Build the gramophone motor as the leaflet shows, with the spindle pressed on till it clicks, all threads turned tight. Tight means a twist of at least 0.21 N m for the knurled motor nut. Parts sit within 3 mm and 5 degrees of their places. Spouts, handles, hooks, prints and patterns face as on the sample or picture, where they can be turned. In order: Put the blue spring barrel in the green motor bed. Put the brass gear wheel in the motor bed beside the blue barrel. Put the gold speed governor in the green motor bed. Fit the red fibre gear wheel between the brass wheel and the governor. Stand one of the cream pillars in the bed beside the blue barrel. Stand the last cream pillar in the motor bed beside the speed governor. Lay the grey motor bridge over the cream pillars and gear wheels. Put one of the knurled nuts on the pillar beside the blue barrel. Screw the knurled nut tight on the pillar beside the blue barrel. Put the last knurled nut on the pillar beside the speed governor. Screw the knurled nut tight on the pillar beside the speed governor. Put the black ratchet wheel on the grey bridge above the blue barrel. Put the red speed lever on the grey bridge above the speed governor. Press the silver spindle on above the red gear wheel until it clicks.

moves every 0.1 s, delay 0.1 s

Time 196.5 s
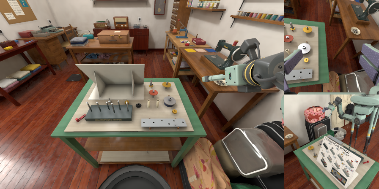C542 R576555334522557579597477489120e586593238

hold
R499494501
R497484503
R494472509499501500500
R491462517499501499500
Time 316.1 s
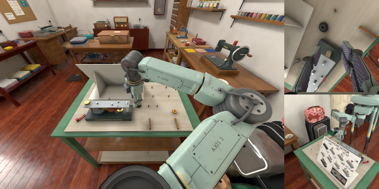C542 R499608356498599517552515416048e573562294

R554515502498497499500
R554516502497497498500
R554517502496497498500
R552517502496496499500
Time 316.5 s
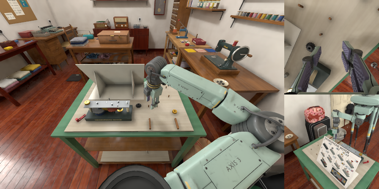C542 R522615357499599513556511418048e581569281

R552519503496496499500e509517481
R552520503495496499500
R549521502494496498500
R544520502494496498500
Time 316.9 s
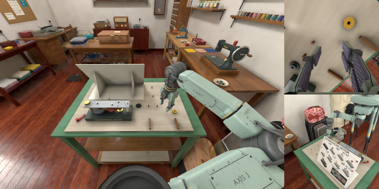C542 R541622358499600507561506421048e584575274

R533518501495497499500
R522515501497498499500
R510508500
R503502500
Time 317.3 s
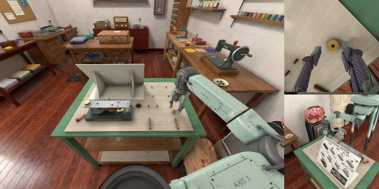C542 R554629358500600501564500423048e584577273

R500500500500500500500
hold
hold
R499504500
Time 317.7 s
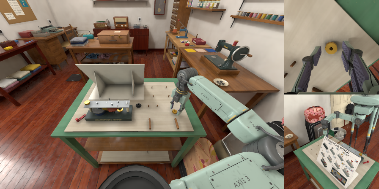C542 R554629358500600501564501423048e584577273

R499509501
R500511501
R500509501
R500505500
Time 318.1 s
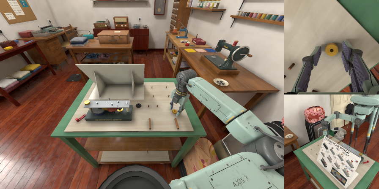C542 R554633358500600500564500423048e584579273

hold
hold
R500500500500500500470
hold
hold
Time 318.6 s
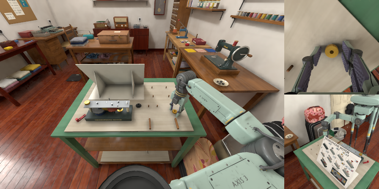C542 R554634358500600501564500423042e584579273

hold
hold
hold
hold
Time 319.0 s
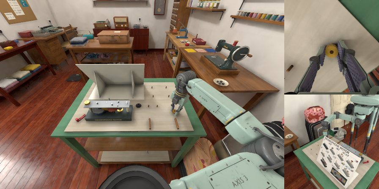C542 R554634358500600501564500423026e584579273

hold
R500499500
R500493500
R500486500
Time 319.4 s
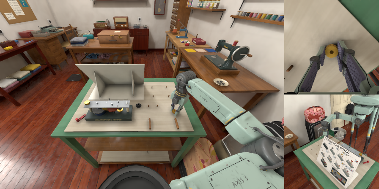C542 R554633358500600501564500423026e584579273

R500482500
R500484500
R500490500
hold
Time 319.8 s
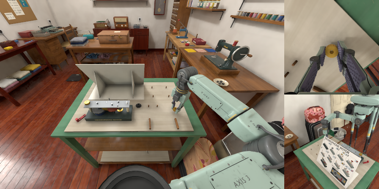C542 R554627358500600501564500423026e584576273

hold
hold
R493492500500498500500
R485485500500494500500
R477481499500488500500
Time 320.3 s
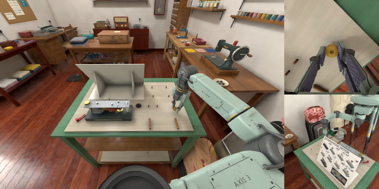C542 R551624358500600501567501426026e583574274

R472481499500484500500
R470483499499482500500
R469485499499480500500e494486512
R470487499500479500500e493481510
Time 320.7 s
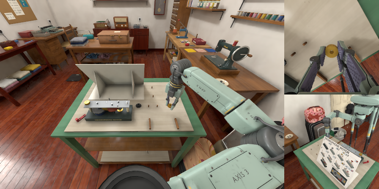C542 R540617358500600500581500441026e581569279

R470488499500479500500e493484511
R470489499500480500500
R470490499500480501500
R470490499500480501500
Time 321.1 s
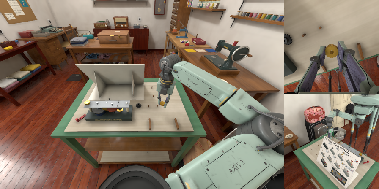C542 R526612357500600500596500471026e578565285

R470490499500480500500
R470491499500480500500
R470492499500480500500
R470492499500480501500e488493517
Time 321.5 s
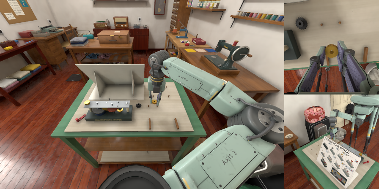C542 R515609357500600500600500497026e574563292

R470491499500480501500e487483513
R470491498500480500500e486484514
R470492498500480500500e486492517
R470494499500480501500
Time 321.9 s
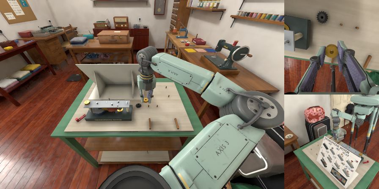C542 R501605356500600500596500529026e569558298

R469494500500480501500
R468494499500480500500
R469495499500480500500
R470497499500480500500
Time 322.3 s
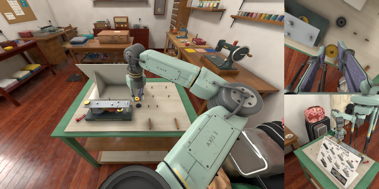C542 R488602356500600500583500556026e562557307

R473499499500483501500
R478503499500486501500
R485505499500490500500
R492504499
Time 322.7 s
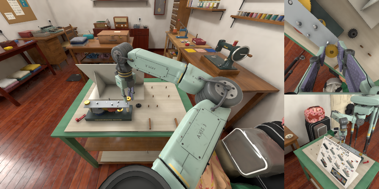C542 R479603356499600500570501571026e556558313

hold
R500500500
hold
hold
R501503500
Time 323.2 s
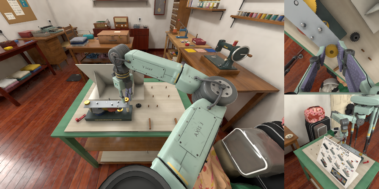C542 R478604356500600500569500573026e556559313

R501507500
R500508500
R500506500
R500506500
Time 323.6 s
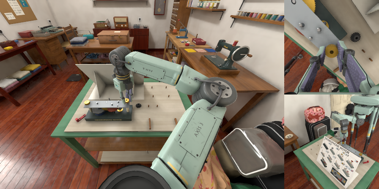C542 R478606356500600500569500573026e557560313

R500506500
hold
hold
R500501501500503500500
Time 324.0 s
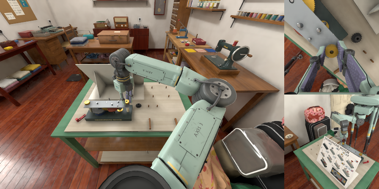C542 R478608356500600500569500573026e557560313

R500500500500508500500
R500500501500518500500
R500500501500528500500
R500500501500541500500
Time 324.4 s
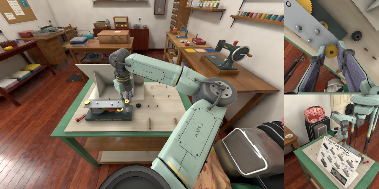C542 R478608356500600500580500560026e557558312

R500500501500551500500
R500500501500556500500
R500500501500557500500e498483494
R500500501500556500500e500497499
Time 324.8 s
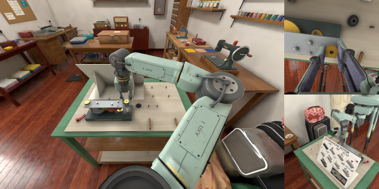C542 R478608356500600500598500482026e556551310

R500500501500555500500e500500500
R500500501499555500500e500501500
R500500501499557500500e500500500
R501500501500557500500
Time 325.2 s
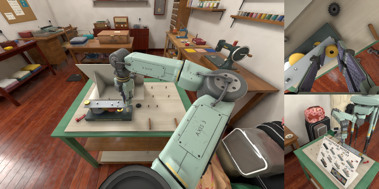C542 R478608356499600500564500423026e556551310

R501500501500554500500e500500500
R501500501500547500500
R501500501500537500510e499499500
hold
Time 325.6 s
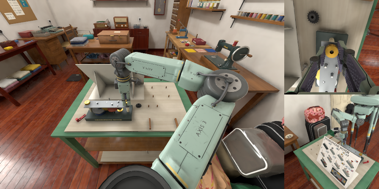C542 R478608356499600500498500400026e556550309

R500500501500501500500
R499500501500484500500
R499500500500471500500
R500500500500459500500
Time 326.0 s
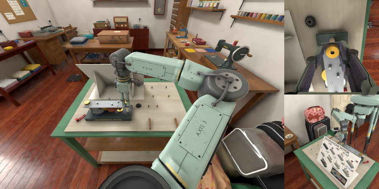C542 R478608356499600500509500400036e556552310

R500500500500450500500
R500501500500444500500
R499501499500443500500
R499500499501444500500e500519507
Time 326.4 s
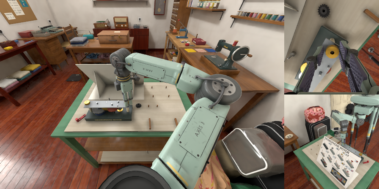C542 R478608356499600499575500434036e557559312

R500500499501444500500
R500500500500444500500e500500500
R500500500500443500500
R500499500500444500500e500497499
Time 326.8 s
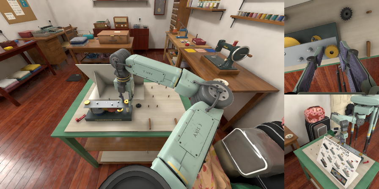C542 R478608356500600500600500507036e557562314

R500501500500443500500e501499499
R501500500501444500500
R501500499501444500500e501503500
R500500500500444500500e501498499
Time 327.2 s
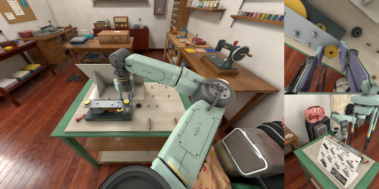C542 R478608356500600500563500578036e557562314

R500500500500444500500
R500500500500443500500e500497499
R501500500500444500500
R501499500500444500500e501502500
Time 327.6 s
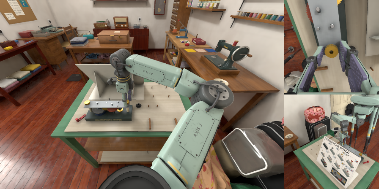C542 R478608356500600500487500599036e557562313

R500500500500444501500e501497498
R500500500500444500500
R500500500501445500500e500504501
R500501501500443500500e500499500
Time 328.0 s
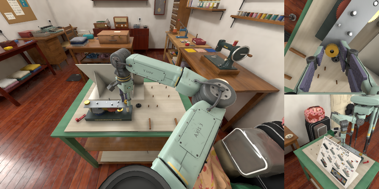C542 R478608356499600500420500560036e557563314

R501500501500443500500
R500499500500443500500e500496499
R499501500501444500500e500497499
R500500500501443500500
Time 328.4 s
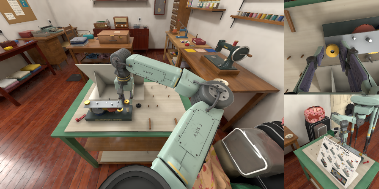C542 R478608356500600499400500493036e557562313

R500500501500444500500
R500500501500452500500
R500500500500463500500
R500500499500478500500
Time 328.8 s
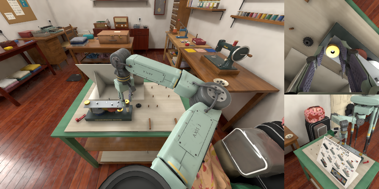C542 R478608356500600500434500425036e557567315

hold
R500500500500499500500
R500500500
R500500500500500500464
R499500500500503500500
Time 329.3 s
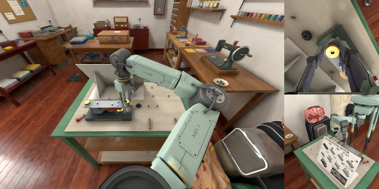C542 R478608356499600500440499420036e557568315

R499500500500508500500
R500500500500518500500
R500500501500529500500
R500500501500541500500e501485495
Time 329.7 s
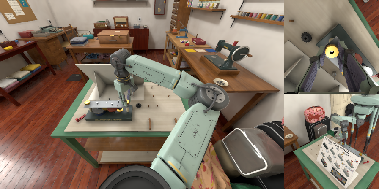C542 R478608356499600500423499436026e557566315

R500500501500550500500
R501500501500556500500
R501500500500557500500
R500500500500557500500
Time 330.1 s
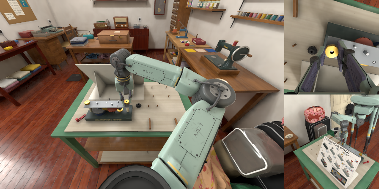C542 R478608356499600500400499505025e557559312

R500500500500558500500
R500500500499555500500
R500500500499555500500e498490497
R500500500499557500500e498495499
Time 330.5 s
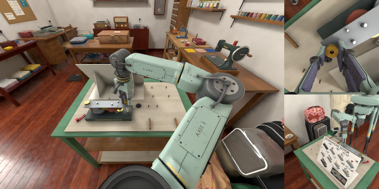C542 R478608355499600500436499577025e556553310

R500500500499556499500e498495499
R500500500499557499500e499500501
R500500500499557500500
R500500501499556500500e499502502
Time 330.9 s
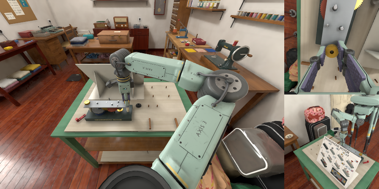C542 R478608355499600500501500600025e556551309

R499500501499556500500e498500502
R499500501499555500500e499502502
R500500501499556500500e499500501
R500500501499557500500e499499500
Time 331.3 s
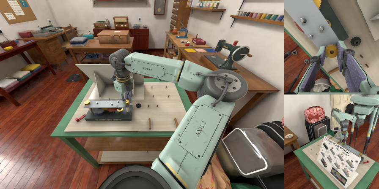C542 R478608355500600500572500569025e556552310

R500500501499557500500e500502501
R500500501500557500500
R500500501500556500500e501502501
R500500501500557500500e501501500
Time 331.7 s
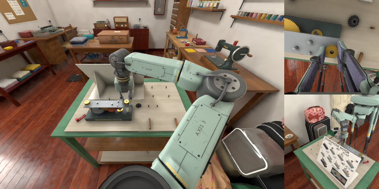C542 R478608355500600500600500495025e556551310

R500500501500556500500e500503501
R500500501500556500500e499499500
R500500501500557500500e500497499
R500500501500556500500e500500500
